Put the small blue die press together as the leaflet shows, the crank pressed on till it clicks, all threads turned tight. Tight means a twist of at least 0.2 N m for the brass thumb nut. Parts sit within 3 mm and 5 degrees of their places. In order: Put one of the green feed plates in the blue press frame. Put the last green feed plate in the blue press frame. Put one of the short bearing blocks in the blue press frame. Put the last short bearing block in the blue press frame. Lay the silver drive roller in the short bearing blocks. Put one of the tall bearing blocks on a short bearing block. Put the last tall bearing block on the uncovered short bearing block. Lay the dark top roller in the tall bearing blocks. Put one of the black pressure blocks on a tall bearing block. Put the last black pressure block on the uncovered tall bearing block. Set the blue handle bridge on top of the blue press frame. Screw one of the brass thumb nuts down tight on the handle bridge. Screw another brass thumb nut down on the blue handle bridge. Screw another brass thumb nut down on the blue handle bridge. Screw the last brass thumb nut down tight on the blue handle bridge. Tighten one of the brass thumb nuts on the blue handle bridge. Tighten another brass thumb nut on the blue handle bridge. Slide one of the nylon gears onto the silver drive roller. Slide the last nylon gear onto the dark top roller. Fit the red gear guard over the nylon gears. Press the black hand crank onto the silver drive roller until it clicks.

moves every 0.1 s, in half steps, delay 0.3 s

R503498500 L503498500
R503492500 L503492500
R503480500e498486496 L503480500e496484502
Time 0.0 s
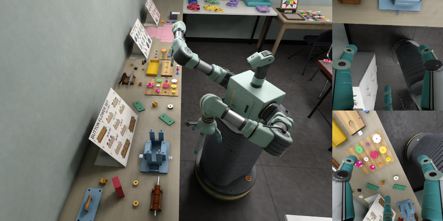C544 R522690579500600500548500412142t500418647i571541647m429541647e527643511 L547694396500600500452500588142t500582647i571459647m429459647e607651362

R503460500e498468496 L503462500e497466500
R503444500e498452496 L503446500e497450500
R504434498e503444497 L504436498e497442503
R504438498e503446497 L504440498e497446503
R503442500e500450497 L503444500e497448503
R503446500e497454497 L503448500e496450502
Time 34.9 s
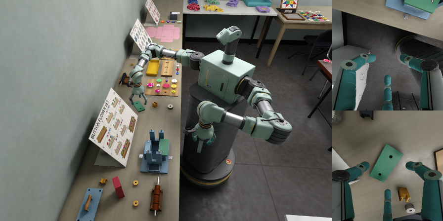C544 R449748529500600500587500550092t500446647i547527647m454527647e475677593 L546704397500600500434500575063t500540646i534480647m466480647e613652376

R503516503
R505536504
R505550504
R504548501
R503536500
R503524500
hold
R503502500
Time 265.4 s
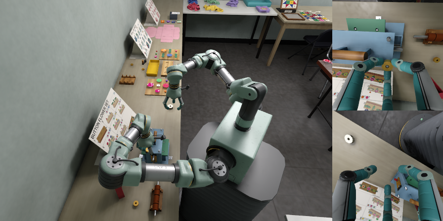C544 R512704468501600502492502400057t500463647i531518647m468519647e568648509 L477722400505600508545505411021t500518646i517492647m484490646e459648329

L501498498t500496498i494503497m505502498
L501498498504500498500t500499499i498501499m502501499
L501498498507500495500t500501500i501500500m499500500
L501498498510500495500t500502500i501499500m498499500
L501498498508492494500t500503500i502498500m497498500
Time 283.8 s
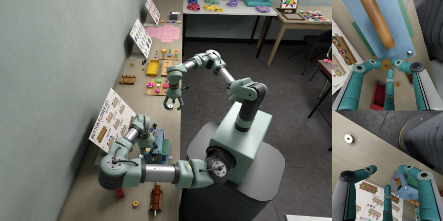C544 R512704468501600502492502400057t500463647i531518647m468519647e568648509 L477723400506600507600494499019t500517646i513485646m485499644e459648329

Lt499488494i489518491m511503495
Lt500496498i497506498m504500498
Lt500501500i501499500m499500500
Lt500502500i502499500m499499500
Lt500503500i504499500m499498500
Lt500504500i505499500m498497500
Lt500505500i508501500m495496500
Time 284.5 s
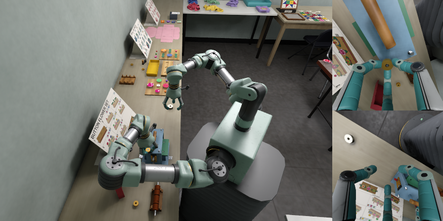C544 R512704468501600502492502400057t500463647i531518647m468519647e568648509 L477723400506600507600494498022t500520647i513484646m486492645e459648329

Li506502500m494495500
Lm494496501
Li502502501m497498501
Lm499500501
hold
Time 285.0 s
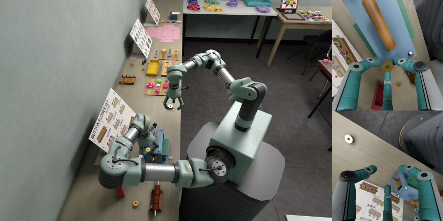C544 R512704469501600502492502400057t500463647i531518647m468519647e568648509 L477723401506600508600494498034t500526647i521485646m480487646e459648329

L501496498i500501500
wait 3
L503494500
L503482500
L503468500
L503452500
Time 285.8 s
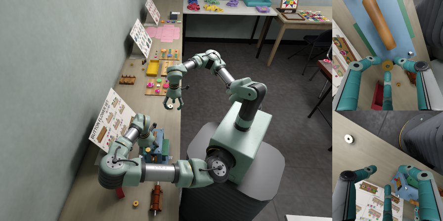C544 R512704468501600502492502400057t500463647i531518647m468519647e568648509 L477722401506600508600494498036t500526647i522487647m478487647e459648329

L503442500
L503434500
L503432500
L503442500
L501460498
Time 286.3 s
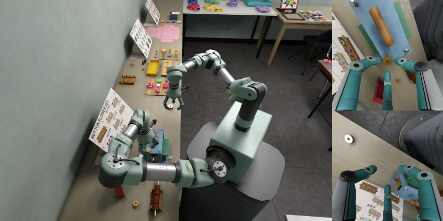C544 R512704468501600502492502400057t500463647i531518647m468519647e568648509 L477713401506600508600494498036t500526647i522487647m478487647e461643327

L503478500
hold
hold
hold
B500499500
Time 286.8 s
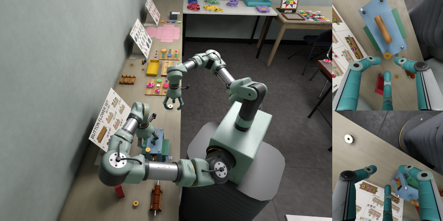C544 R512704468501600502492502400057t500463647i531518647m468519647e568648509 L477704401506600508600494498036t500526647i522487647m478487647e462639327

B502492500
B505480500
B508473500
L508496512 B507477500
B503488501
B502491506
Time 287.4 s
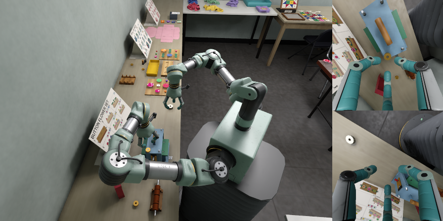C544 R513704472501600503492503400057t500463647i531518647m468519647e571648516 L478705404506599508600494498036t500526647i522487647m478487647e464639334

B504485515
B508474525
B511464534
B515454542
B517446548
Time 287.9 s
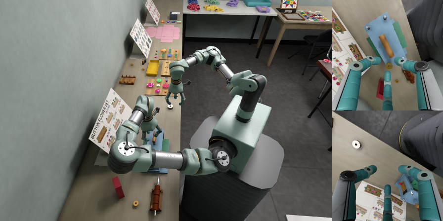C544 R514704478501600503495503400057t500463647i531518647m468519647e568648523 L480704409506599509600494501036t500526647i522487647m478487647e470639337

B519440554
B521437558
B522436560
B522435561
B521436560
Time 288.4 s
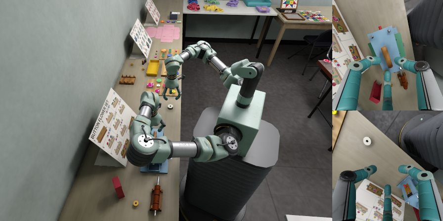C544 R507704494500600502512502401057t500463647i531518647m468519647e552648547 L486704420504600508598495518036t500526647i522487647m478487647e488639346

B520439556
B518444551
B516450546
B514458539
B511467531
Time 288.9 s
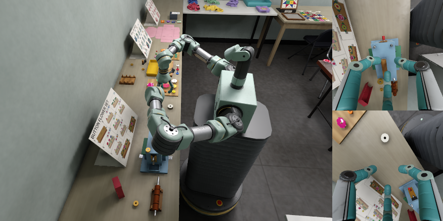C544 R496704507500600502531502405057t500463647i531518647m468519647e532648565 L489704430502600509593494537036t500526647i522487647m478487647e505639356

B507477522
B503487512
hold
hold
hold
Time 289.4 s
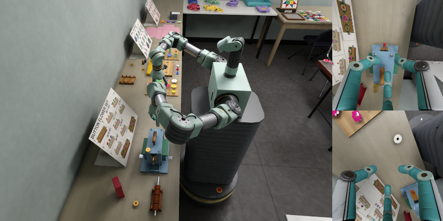C544 R486705514500600502543502410057t500463647i531518647m468519647e514648577 L490704438501600509587494549036t500526647i522487647m478487647e516639366

hold
hold
hold
hold
hold
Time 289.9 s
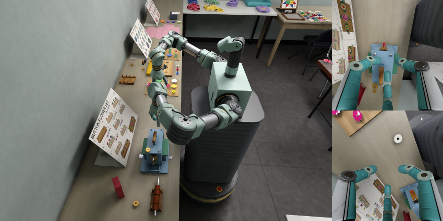C544 R486704514499600502544502410057t500463647i531518647m468519647e514648578 L491704437501600510587494549036t500526647i522487647m478487647e516639367

hold
hold
hold
hold
L501480496500494500500t500503500i503499500m497499500
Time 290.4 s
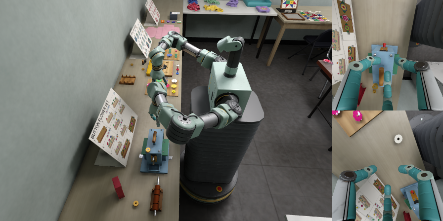C544 R486704514499600502544502410057t500463647i531518647m468519647e514648578 L491704438501600510587494549036t500526647i522487647m478487647e516639367

L499466486500484500500
L492474467499462502500
L488496447497442500500i501499500
L482514435498428499500
L482518429498422499500
L482520429498420499500
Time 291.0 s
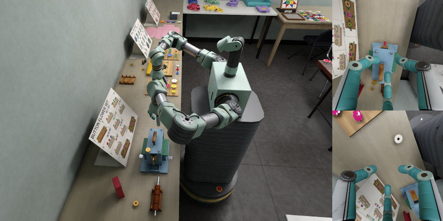C544 R486704514499600502544502410057t500463647i531518647m468519647e514648578 L490701434499600509579495561041t500529647i525486647m475486647e519638363

L481520431497420500500
L481520431497420500500
L481520431497422500500
L481520431498422499500
L481518431497422497500e520514480
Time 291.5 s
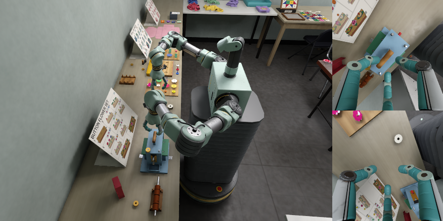C544 R486704514499600502544502410057t500463647i531518647m468519647e514648578 L485705420496600507536495593042t500529647i525486647m475486647e525643356

L481518431497420497500
L481518431498420499500
L481518433498420499500
L482520432498422499500
L481520431498422499500
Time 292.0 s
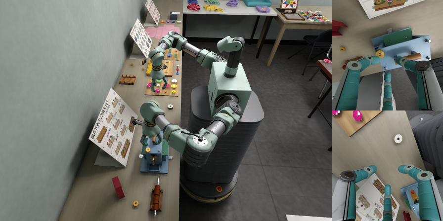C544 R486704514499600502544502410057t500463647i531518647m468519647e514648578 L480710402495600502470496595042t500529647i525486647m475486647e532649349

L481520431498422499500
L481518431500420497500
L481518431501420498500
L479518432501422498500
L479518432500422500500
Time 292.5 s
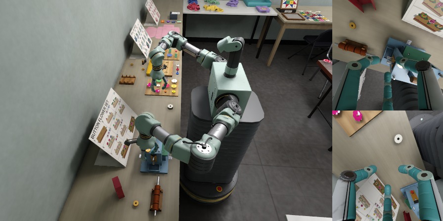C544 R486704514499600502544502410057t500463647i531518647m468519647e514648578 L475715386496600499420498560042t500529647i525486647m475486647e535654345

L481518431498422499500
L481518431500420500500
L481520431501420498500e493510502
L481520431500422500500
L481518431500422500500
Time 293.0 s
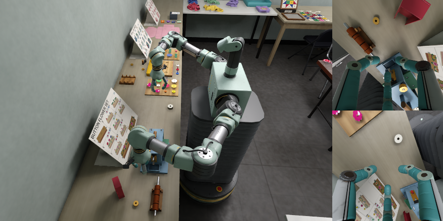C544 R486704514499600502544502410057t500463647i531518647m468519647e514648578 L470720370499600498400499503042t500529647i525486647m475486647e536658343

L481518431502422501500
L481522433502422501500
L482530435502426501500
L486550446500438500500
L490570460500454500500
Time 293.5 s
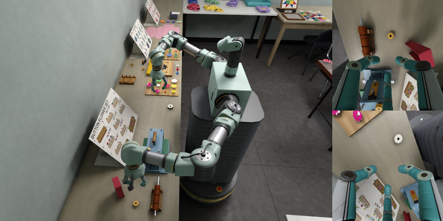C544 R486704514499600502544502410057t500463647i531518647m468519647e514648578 L466725356500600499414500450042t500529647i525486647m475486647e536660343

L496582478500472500500
L499580492
L503564500
L503546503499500502500
L503522503
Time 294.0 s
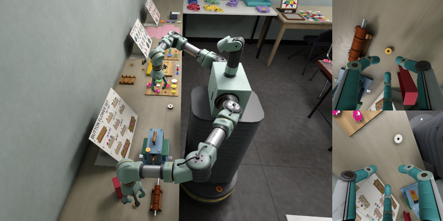C544 R486704514499600502544502410057t500463647i531518647m468519647e514648578 L463739344501600501444501417042t500529647i525486647m475486647e532668345

L503508503
hold
hold
L502496501
hold
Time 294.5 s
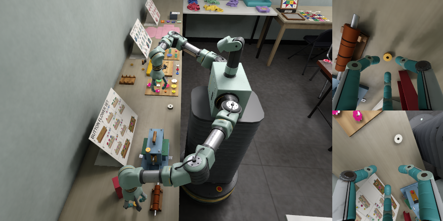C544 R486704514499600502544502410057t500463647i531518647m468519647e514648578 L463748344500600500445500417042t500529647i525486647m475486647e532671345

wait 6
L502494504
hold
hold
L503496503
hold
hold
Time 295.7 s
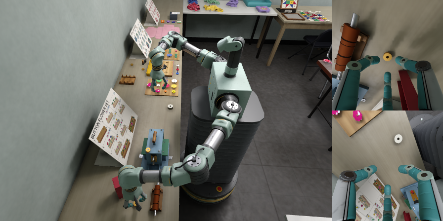C544 R486704514499600502544502410057t500463647i531518647m468519647e514648578 L463748344500600500445500417042t500529647i525486647m475486647e532671345

L504516501
L506536500
L506550500
L504548501
L503536503
L503522503
L500508503
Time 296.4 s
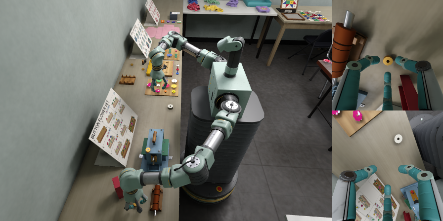C544 R486704514499600502544502410057t500463647i531518647m468519647e514648578 L463755344500600500445500417042t500529647i525486647m475486647e531675345

hold
hold
hold
L504496501t500496500i496503500m504502500
Lt500495500i495503500m505503500
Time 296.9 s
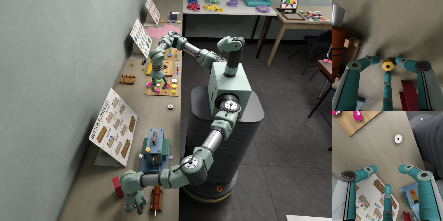C544 R486704514499600502544502410057t500463647i531518647m468519647e514648578 L463759344500600500445500417042t500529647i525486647m475486647e530676346

Lt500495500
Lt500495500i495503500m505503500
Lt500495500i495503500m505503500
Lt500495500i495503500m505503500
Lt500495500i495503500m505503500
Lt500499500i497502500m501500500
Lt500497498i495503497m505503497
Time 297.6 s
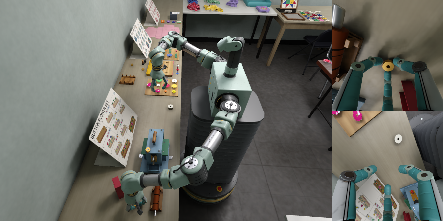C544 R486704514499600502544502410057t500463647i531518647m468519647e514648578 L463759344500600500445500417025t500521647i518490647m482490647e530676346

Lt500494497i491505495m509505495
Lt500492496i490506494m511506494
Lt500494497i492504496m508504496
hold
hold
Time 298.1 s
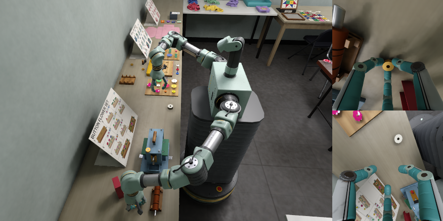C544 R486704514499600502544502410057t500463647i531518647m468519647e514648578 L463759344500600500445500417021t500520646i516491647m484491646e530676346

L503474503t500493498i492505496m508505497
L502448504m508505496
L505416510499496502500
L513398522500488500500t500493497i491505496m509506496e515452492
L527398545500470500500
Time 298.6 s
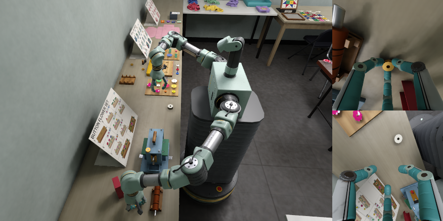C544 R486704514500600502544502410057t500463647i531518647m468519647e514648578 L463757344500600500445500417021t500519646i516491647m484491646e531675345

L539410571500454500500i491505495
L549428590500440500500t500492497i490506495m510507495
L554438600500434500500t500491496
L556446604501430498500
L556448607501428498500
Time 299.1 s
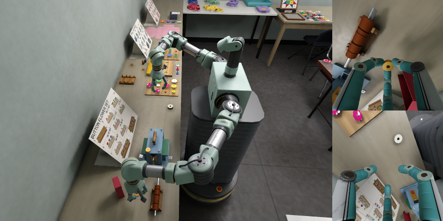C544 R486704514499600502544502410057t500463647i531518647m468519647e514648578 L467737353499600500462499407021t500519646i515491646m484491647e538666341

L557450605501428498500
L557448605501430498500
L557448605501430498500
L556448607501430498500e472482518
L553452598501434498500e470476519
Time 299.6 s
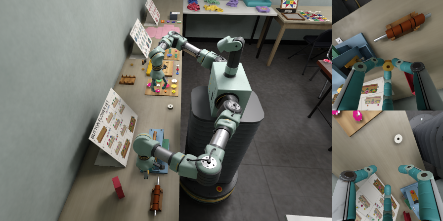C544 R486704514500600502544502410057t500463647i531518647m468519647e514648578 L479726376499600499515500401021t500519646i515491646m484491647e541664340

L546458587500442500500
L534478561500458500500
L521498537501476498500
L510508516
hold
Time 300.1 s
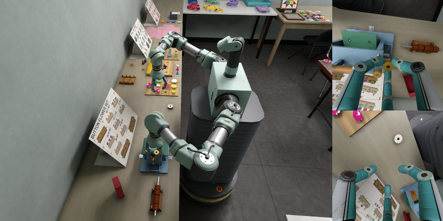C544 R486704514500600502544502410057t500463647i531518647m468519647e514648578 L490717395500600499557499418021t500519646i515491646m484491647e536660343

L502500501502500501500
L502496501i491507495m511507494
hold
hold
hold
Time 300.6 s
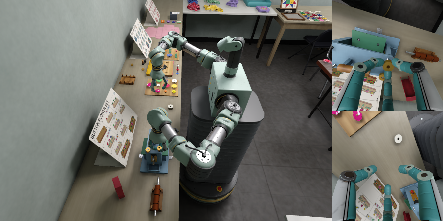C544 R486704514500600502544502410057t500463647i531518647m468519647e514648578 L492717400500600500566500425021t500519646i515491646m484491647e535661344

hold
hold
L503500503500500497500
L502504504
L502508504500500497500
L500512503
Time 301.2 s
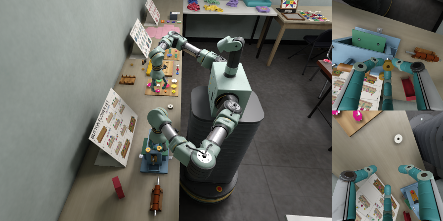C544 R486704514499600502544502410057t500463647i531518647m468519647e514648578 L492717400500600500566500425021t500519646i516492646m484491646e535661344

L502514501
L502514501
L502512501
L502510501
hold
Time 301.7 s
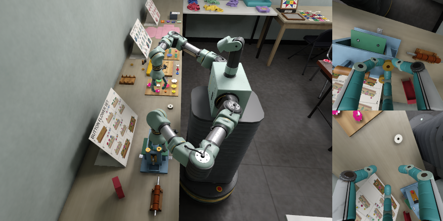C544 R486704514499600502544502410057t500463647i531518647m468519647e514648578 L492720400502600500566499425021t500519646i516492646m484491646e534662344

Lm509507495
hold
hold
L503498500500548503500
L503496500500596503500
L504496498503632505500
